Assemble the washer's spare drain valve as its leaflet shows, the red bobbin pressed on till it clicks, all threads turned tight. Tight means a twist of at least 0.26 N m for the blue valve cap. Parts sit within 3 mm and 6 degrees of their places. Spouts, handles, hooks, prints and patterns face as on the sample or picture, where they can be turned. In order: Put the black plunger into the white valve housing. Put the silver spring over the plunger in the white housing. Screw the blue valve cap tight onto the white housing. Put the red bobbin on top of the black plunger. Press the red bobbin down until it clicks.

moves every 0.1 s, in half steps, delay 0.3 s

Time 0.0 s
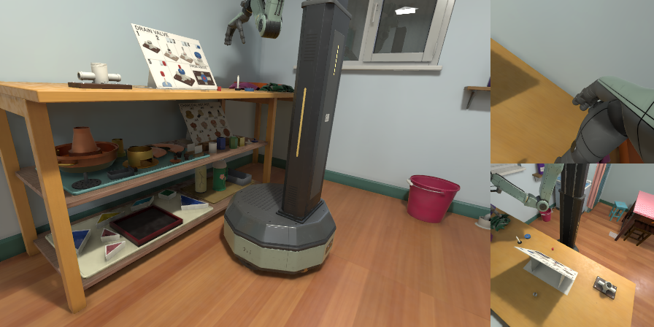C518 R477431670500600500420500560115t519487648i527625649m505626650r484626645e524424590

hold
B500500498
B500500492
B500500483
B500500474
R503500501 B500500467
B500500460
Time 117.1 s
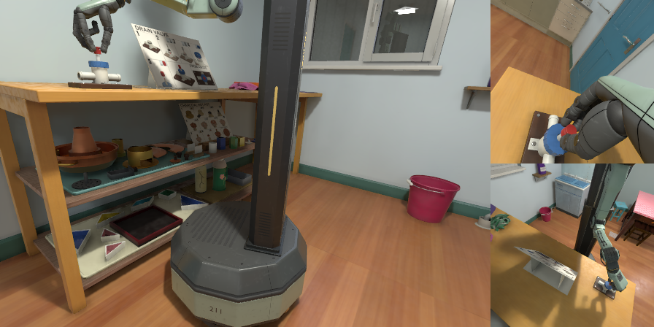C518 R374471468501600496418499443013t519537649i532567651m508572650r486552567e478431480

Rt501492499i501513499m500508500r500498505
Rt500491499i499515499m500510500r500497508
Rt500493500i499513500m500508500
Rt521505500i499515501m500512502r500498505
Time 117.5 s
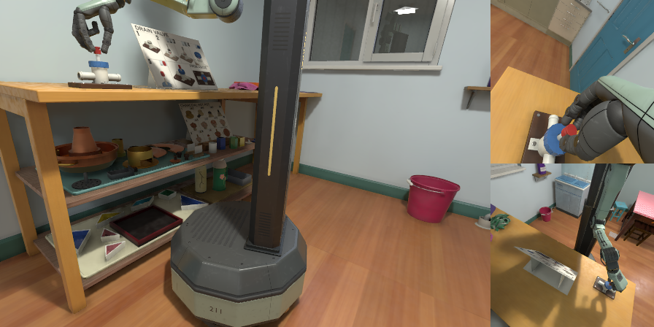C518 R374471468501600496417499444020t520534649i532571651m508576650r486551568e479431480

Rt551532490i502547495m500531505r500499525
Rt561557470i503569480m499570493r496532562
Rt539572452i502565470m498583473r492596557
Rt500568449i500536477m498554476r492618516
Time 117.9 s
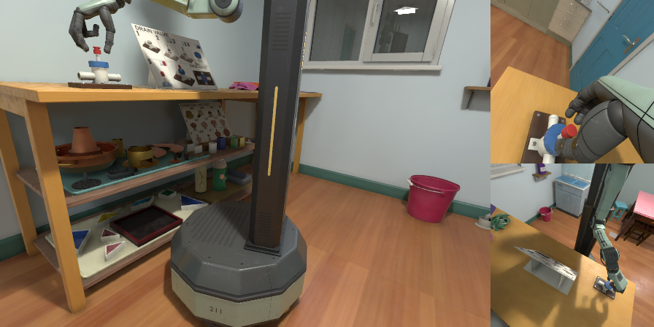C518 R374471468501600496417499444040t525527649i531587650m508587650r486548576e479431480

Rt484543468i500515488m499527479
Rt489517486i501509491m499511489
Rt491505499m500507493r499511490
R499504498497500504500t495502500m500503497r499507493
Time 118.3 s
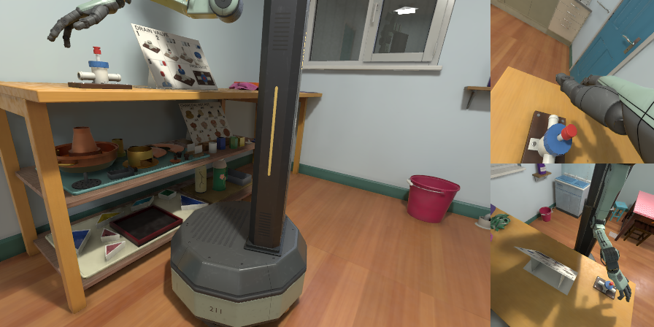C518 R373471468501600496417499444037t582613595i534665623m506674631r478651635e479431480

R492524488493500512500r500506494
R485542478486500522500r500503497
R484548475482500528500
R484546475483502530500
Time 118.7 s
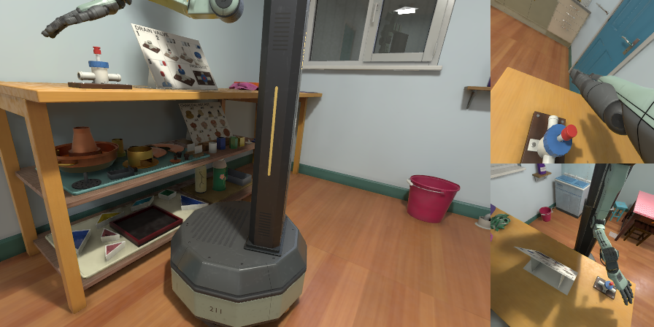C518 R373472468499600495417496444034t569624590i535672616m506683622r477671619e479431480

R484546475483502530500
R484546475483500530500
R484542476484500527500
R486538480486502526500
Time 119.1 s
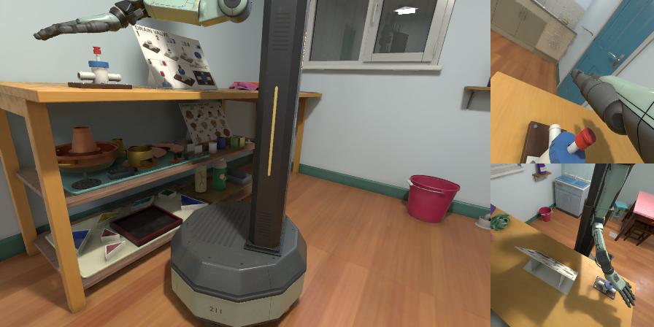C518 R368482462479596483420473446034t569624589i535672616m506683622r477673617e486431479

R490532489491502518500
R498526496
R500518500
R504516500
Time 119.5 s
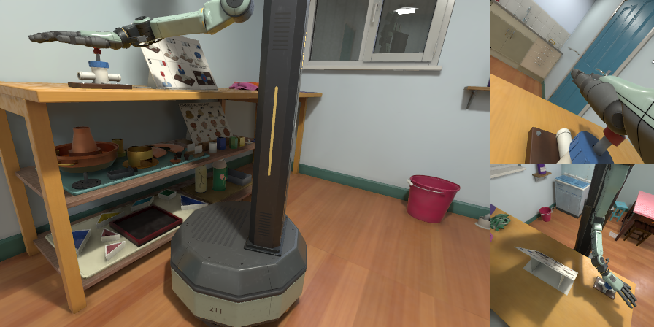C518 R364490457461588473427452450034t569624589i535672616m506683622r477673617e488431478

R506520499
R508526498
R508530498
R508534498
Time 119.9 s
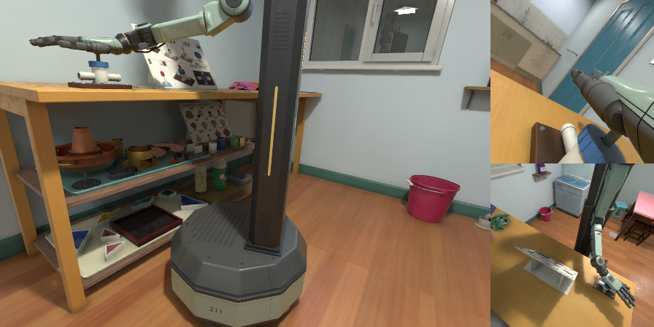C518 R364493457460587473428452451034t569624589i535672616m506683622r477673617e487431479

R510538498
R511542495
R511544495
hold
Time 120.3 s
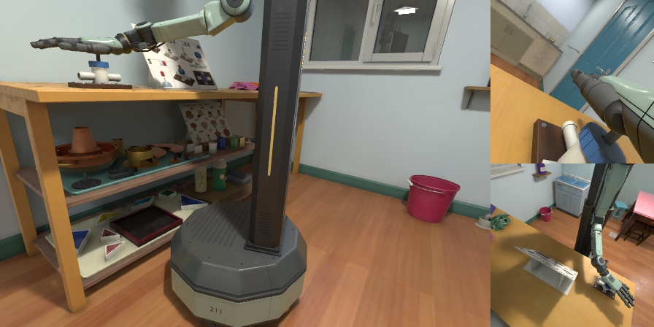C518 R365494457461589477427454450034t569624589i535672616m506683622r477673617e487431479

hold
R510534498
R505522497
R500508496
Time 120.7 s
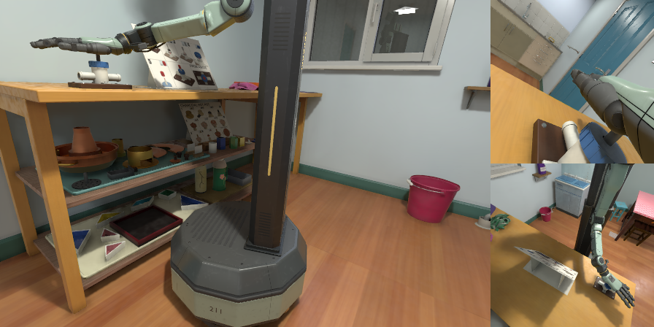C518 R365494457460588476427454450034t569624589i535672616m506683622r477673617e487431479

R497490495
R496466495
R496444497
R499430498
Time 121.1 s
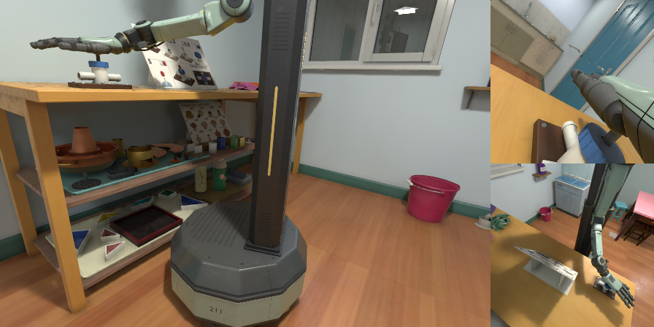C518 R365494457462589476426455449034t569624589i535672616m506683622r477673617e487431479

R502426499
R500438500
R498456501
R499478498
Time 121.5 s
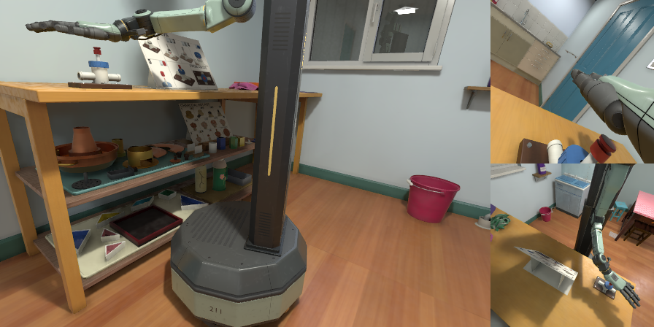C518 R364481456460587473428451451034t569624589i535672616m506683622r477673617e489431478

R500494500
R500500500
hold
hold
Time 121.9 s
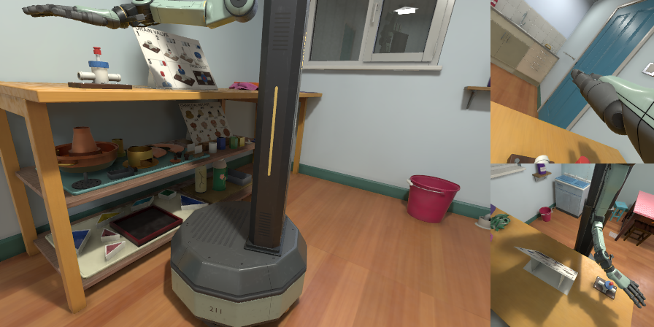C518 R364473456460587473428451451034t569624589i535672616m506683622r477673617e491431478

hold
hold
hold
hold
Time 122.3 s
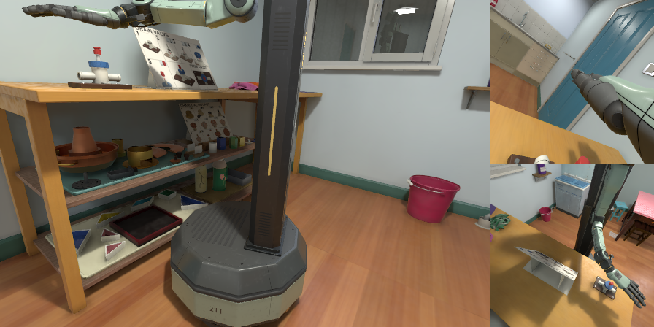C518 R364473456460587472428451451034t569624589i535672616m506683622r477673617e491431478

hold
hold
hold
hold
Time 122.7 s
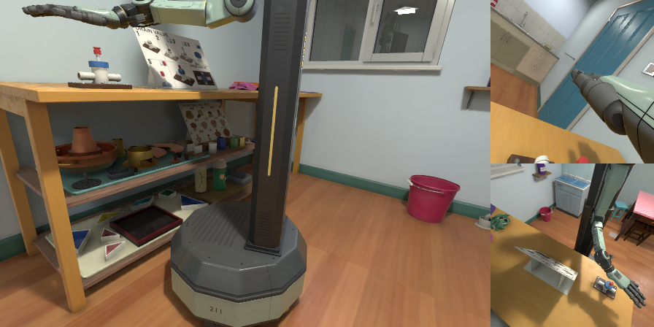C518 R364473456460587472428451451034t569624589i535672616m506683622r477673617e491431478

done
